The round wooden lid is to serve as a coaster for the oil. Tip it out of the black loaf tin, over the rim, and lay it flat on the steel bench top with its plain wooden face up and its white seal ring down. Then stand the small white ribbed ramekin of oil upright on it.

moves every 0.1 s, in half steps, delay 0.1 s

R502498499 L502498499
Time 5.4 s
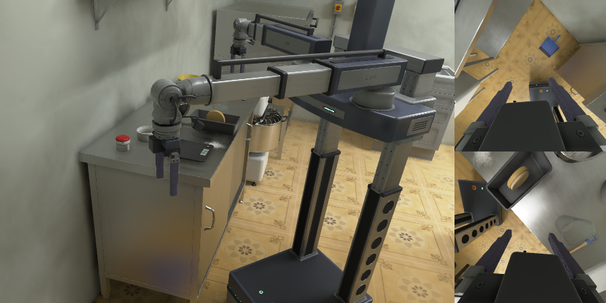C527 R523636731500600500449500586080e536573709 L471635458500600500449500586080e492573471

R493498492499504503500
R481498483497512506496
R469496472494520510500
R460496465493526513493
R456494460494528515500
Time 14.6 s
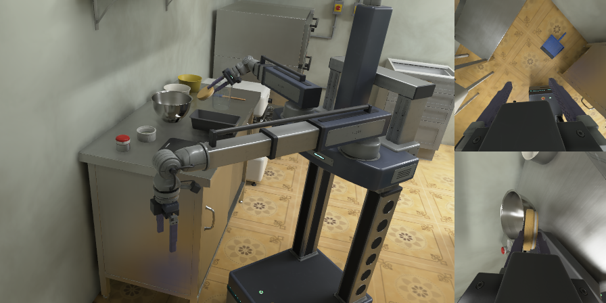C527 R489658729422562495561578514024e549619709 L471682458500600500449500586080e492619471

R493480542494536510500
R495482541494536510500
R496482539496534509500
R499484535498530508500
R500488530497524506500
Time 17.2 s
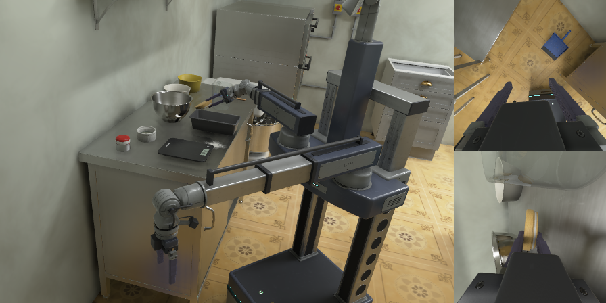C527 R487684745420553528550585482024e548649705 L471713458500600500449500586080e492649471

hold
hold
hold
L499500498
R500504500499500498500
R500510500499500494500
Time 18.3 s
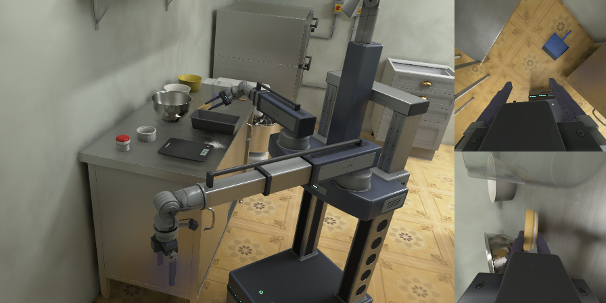C527 R487687745423557527554582481024e547651705 L471714458500600500449500586080e492651471

R502498499500500500540
R502498499500500500540
R500498500500500500534
hold
hold
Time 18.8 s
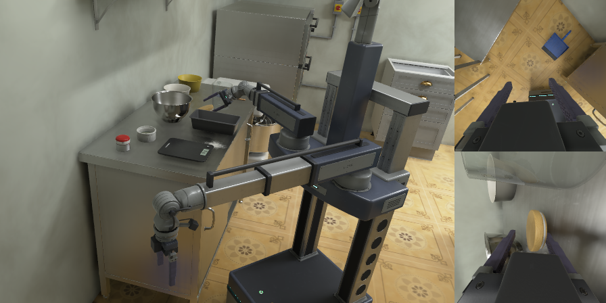C527 R487687745423558527554582481068e547651706 L471714458500600500449500586080e492651471

hold
R501498497
R507502496499500498500
R513508495497500495500
R519508492
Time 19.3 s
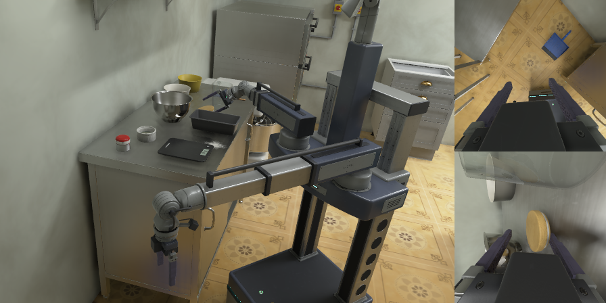C527 R488688745423558527555581481080e547651705 L471714458500600500449500586080e492651471

R520504491
R524500489502500499500
R527498490
R528494489
R527492492499500503500
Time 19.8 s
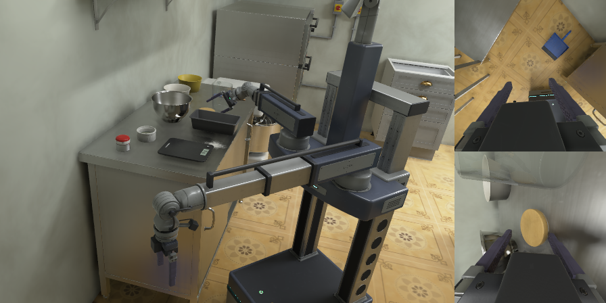C527 R493689742424560527557580481080e551651703 L471714458500600500449500586080e492651471

R518494495
hold
hold
hold
R498484483503494505500
R495470466507488512497
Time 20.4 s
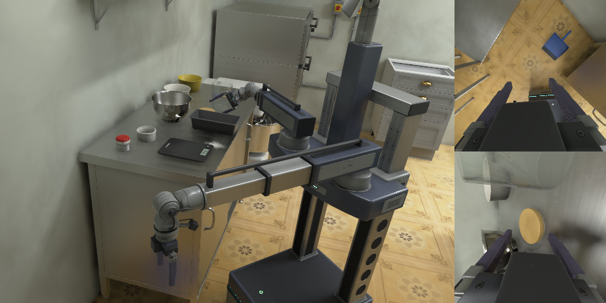C527 R496688742424559527556581480080e554651702 L471714458500600500449500586080e492651471

R489458454509482520500
R479448452511478524500
R470442453513476527500
R463440452513474527495
R455440447514472526500
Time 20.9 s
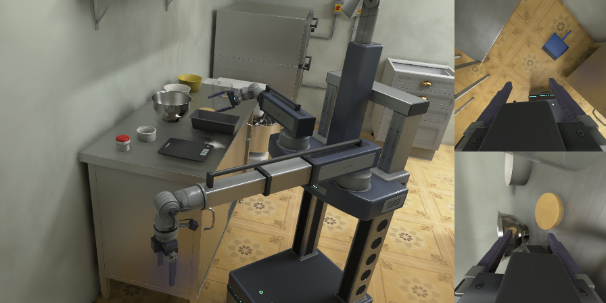C527 R492678731411543518543590496077e557651697 L471714458500600500449500586080e492651471

R451444440515472524500
R448454430515470519500
R442464418516468516495
R440478410518468508500
R439492401521468505497
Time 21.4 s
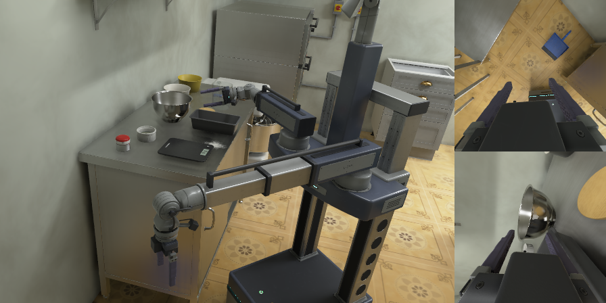C527 R479666715403524498523596517067e551651694 L471714458500600500449500586080e492651471

R438502399522470499500
R438510404524472498496
R437520405527476495500
R440526410530480493497
R442530418535484493500
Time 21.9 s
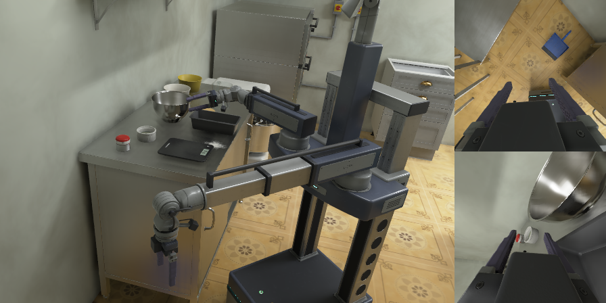C527 R462668690406526478516590541060e537651684 L471714458500600500449500586080e492651471

R444530430537488493497
R447530440537492493500
R452526449537496493497
R456522453538498495500
R460518456539500497497
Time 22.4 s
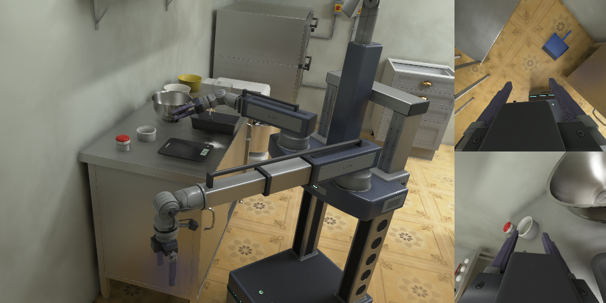C527 R447676672410539480515571569051e524651670 L471714458500600500449500586080e492651471

R463514457539500497500
R464510458538500500497
R465506457538500500500
R467502456538500500497
R466502455539500497500
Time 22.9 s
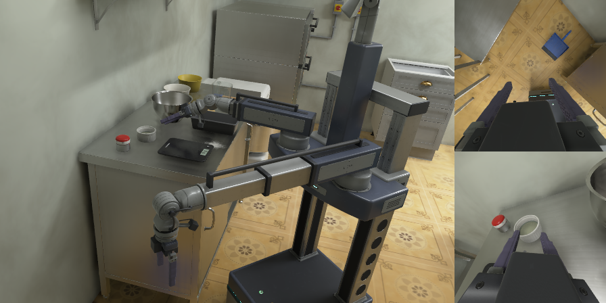C527 R437680661411546495516542589045e516651654 L471714458500600500449500586080e492651471

R465504453538500495500
R464506451536500494500
R466506455532500492496
R468508463527500492500
R473508471520500491500
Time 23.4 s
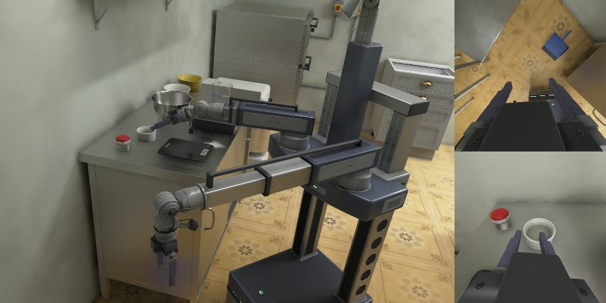C527 R428681650413548509517513598038e507651638 L471714458500600500449500586080e492651471

R484506484511500494500
hold
hold
hold
hold
hold
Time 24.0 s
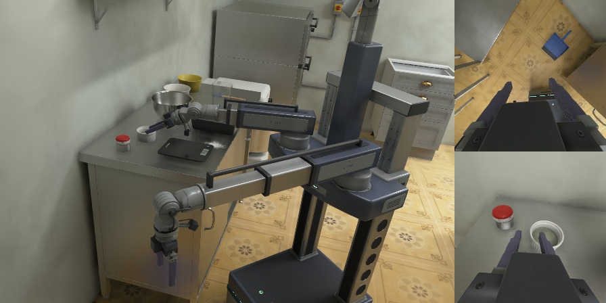C527 R424683645415551515518500598038e502651633 L471714458500600500449500586080e492651471

hold
R501498502
hold
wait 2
R487500505501500497500
R469506510500500496500
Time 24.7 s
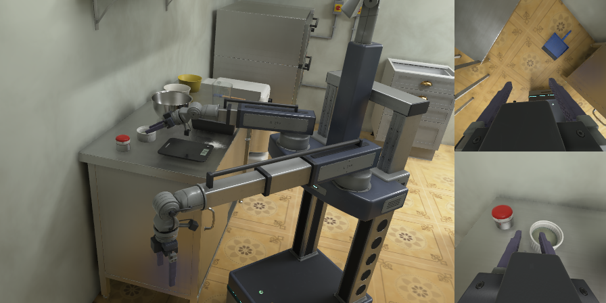C527 R423683645415551515518500598038e502651633 L471714458500600500449500586080e492651471

R459516513499500489500
R461524512499500485500
R473528508498500483500
R486528503498500483500
R496524500497500486500
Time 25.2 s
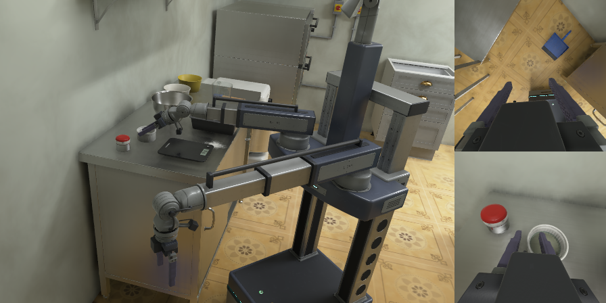C527 R415689648421560514518499598038e490651636 L471714458500600500449500586080e492651471

R500518500498500488500
hold
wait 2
R502498499500500500462
hold
hold
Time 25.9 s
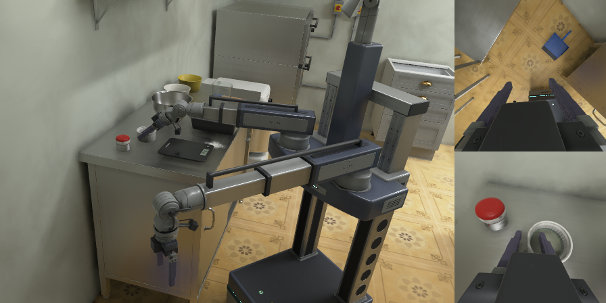C527 R414692648426566514518499598038e486651637 L471714458500600500449500586080e492651471

hold
hold
hold
hold
hold
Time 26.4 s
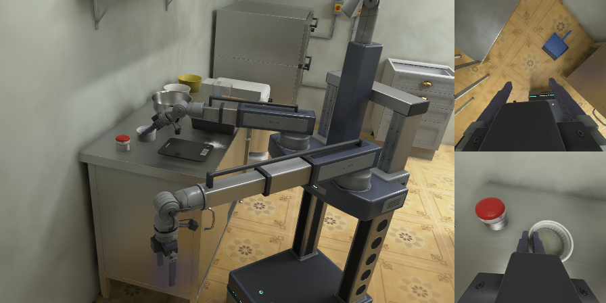C527 R414692648426566514518499598009e486651637 L471714458500600500449500586080e492651471

hold
hold
hold
R502492499e501494502 L500492500e500494500
R502480499e501482502 L500480500e500482500
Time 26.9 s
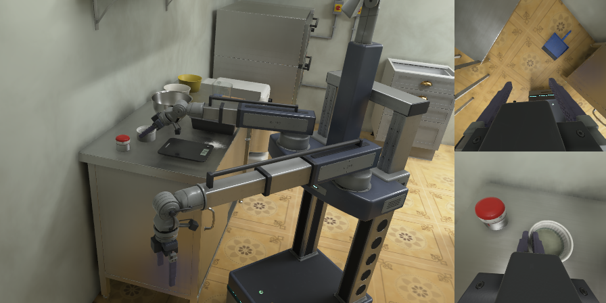C527 R414692648426566514517499598009e485651637 L471714458500600500449500586080e492651471

R502464499498500501500e501468502 L502466499e500468500
R503452501e502460499 L503452501e500460500
R503440501e504454500 L503442501e500454500
R503436501e508454498 L500438500e500454500
R502438499e505454497 L502438499e500454500
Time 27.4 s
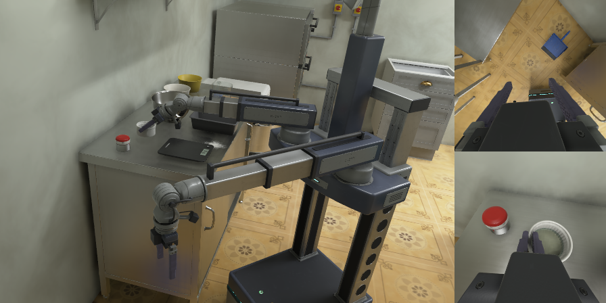C527 R414684648425565513517500598008e486643637 L471706458500600500449500586080e492643471

R500444500e501454497 L502440499e500454500
R500444500e499454498 L502438499e500454500
R503446501e502454499 L502440499e500454500
R503444501e502454499 L502440499e500454500
R502444499e502454499 L502438499e500454500
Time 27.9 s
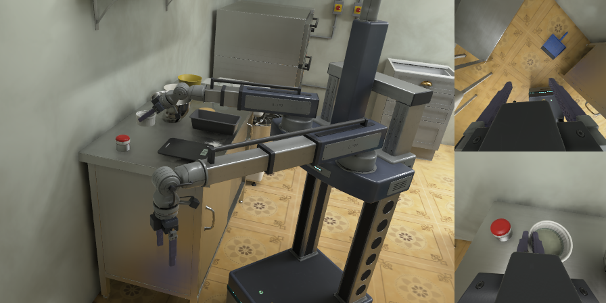C527 R414671648425564513517500598008e486630637 L471693458500600500449500586080e492630471

R502444499e501454497 L500440500e500454500
R502446499e501454497 L501440502e500454500
R502446499e500454500 L503442501e500454500
R502452499e497454499 L502448499e500454500
R503466501e496464500 L502462499e500464500
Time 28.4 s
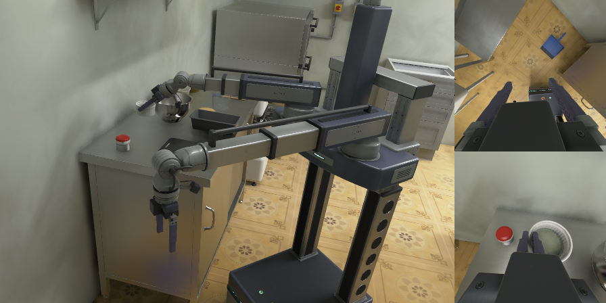C527 R414658648425565513517500598008e486618637 L471681458500600500449500586080e492618471

R503482501e497482499 L502480499e500482500
hold
hold
R511496512
R524496528
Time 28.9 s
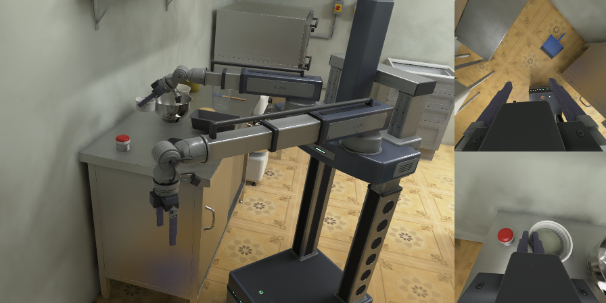C527 R414654648426566513517500598008e486613637 L471676458500600500449500586080e492613471

R535496543502500499500
R542496552
R552496565
R561498574
R564498579502500499500
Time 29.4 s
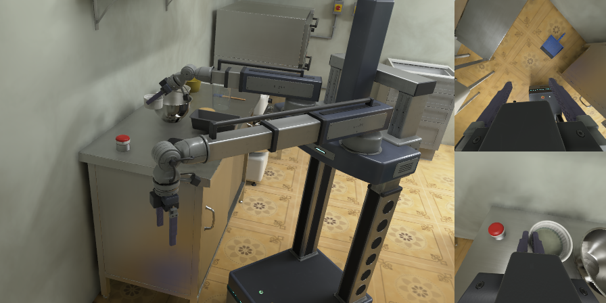C527 R423654659426566513517500599008e494613646 L471676458500600500449500586080e492613471

R566496584
R567496586
R569498585502500499500
R566498584
R567498586502500499500
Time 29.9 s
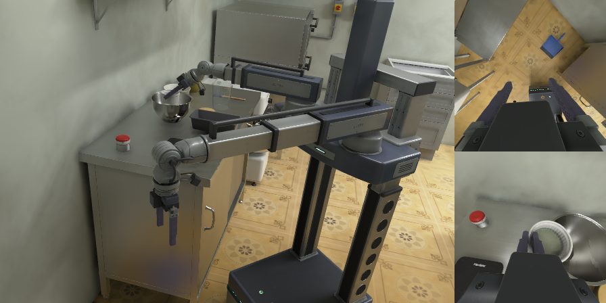C527 R438654679426566513517499599008e509613662 L471676458500600500449500586080e492613471

R567498584
R567498586502500499500
R567498584
R567498586502500499500
R567498586
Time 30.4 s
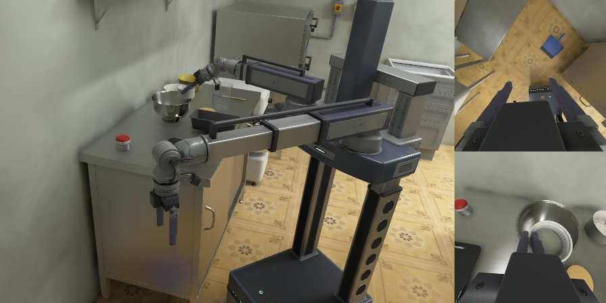C527 R457655703426566513516499599008e523613679 L471676458500600500449500586080e492613471

R567498584502500499500
R565498581
R561498574502500499500
R553498564
R544496556502500499500
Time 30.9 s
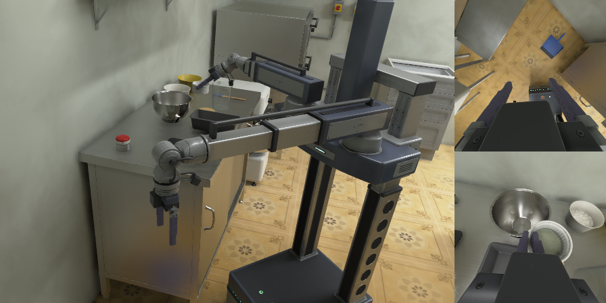C527 R474655725426566513516498599008e535613697 L471676458500600500449500586080e492613471

R535496543
R526498531502500499500
R516498516
hold
hold
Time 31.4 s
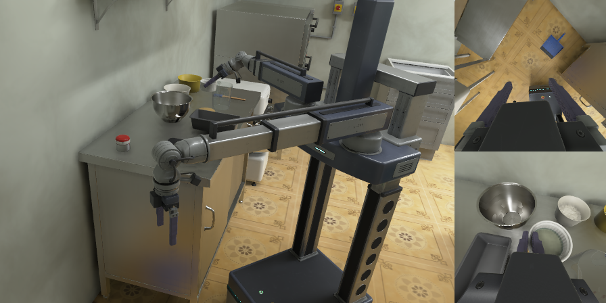C527 R482655735426566513515498599008e541613705 L471676458500600500449500586080e492613471

hold
hold
hold
R499496498
hold
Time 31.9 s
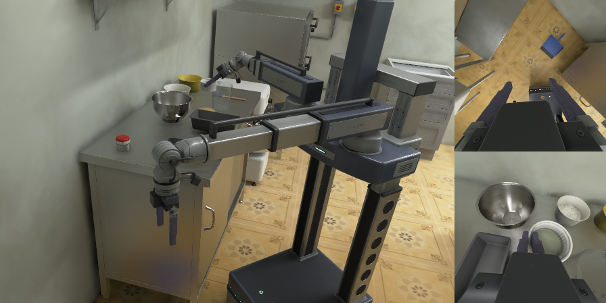C527 R483655735426566513515498599008e541613705 L471676458500600500449500586080e492613471

R501496497
hold
hold
hold
R502504499e501508502 L500506500e500508500
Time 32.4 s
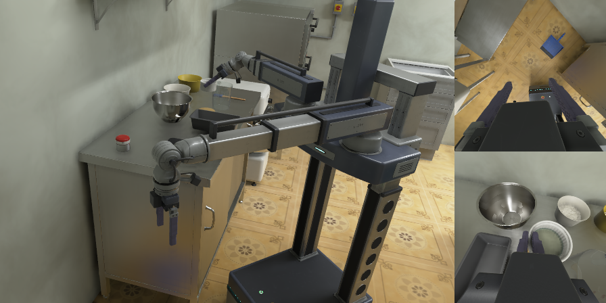C527 R482655735426566513515497599008e541613705 L471676458500600500449500586080e492613471

R502516499e501520502 L500520500e500520500
R502532499e500536500 L500536500e500536500
R501546497e498544501 L501550497e500544500
R501556497e495548503 L501560497e500548500
R499554498e495546503 L501558497e500546500
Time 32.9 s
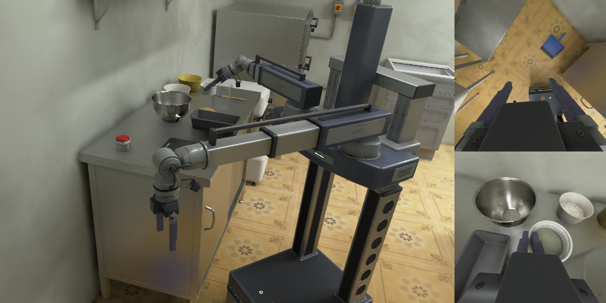C527 R482660735426566513515498599008e541619705 L471681459500600500449500586080e492619471

R500550500e497546504 L502558499e500546500
R502550499e501546502 L502558499e500546500
R502548499e501546502 L502558499e500546500
R502548499e500546500 L500558500e500546500
R502548499e500546500 L500558500e500546500
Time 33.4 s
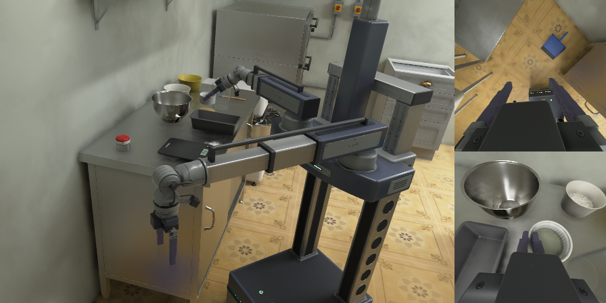C527 R482674735427568513515498599008e540632705 L471695458500600500449500586080e492632471

R502548499e501546502 L499556498e500546500
R502538499e504546500 L501548497e500546500
R502524499e506534499 L502534499e502534499
R501508497 L502514499
hold
